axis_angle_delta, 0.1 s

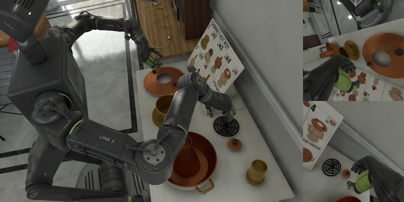R 575 -201 908, -1 0 -100, 98 -22 -1, 35, tips 15 22 124, 21 71 125, 4 72 125, -12 73 122, -28 75 109. L 463 224 904, 78 -15 -60, 51 72 47, 35, tips 15 -22 125, 21 -72 126, 4 -72 125, -12 -73 122, -28 -75 109. Base. Camera 282 -697 1623, 7 68 -73, 95 -26 -15

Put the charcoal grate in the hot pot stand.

right position: 1.6 1.2 -2.2; rotation: -0.12 -0.39 -0.91 1.1; gripper: 3.5; thumb: 0.0 0.0 0.0; index: 0.0 0.0 0.0; middle: 0.0 0.0 0.0; ring: 0.0 0.0 0.0; little: 0.0 0.0 0.0
left position: -0.4 2.2 -2.1; rotation: -0.49 0.53 0.69 18.9; gripper: 3.6; thumb: 0.0 0.0 0.0; index: 0.0 0.0 0.0; middle: 0.0 0.0 0.0; ring: 0.0 0.0 0.0; little: 0.0 0.0 0.0
base: 0.0 0.0 0.0
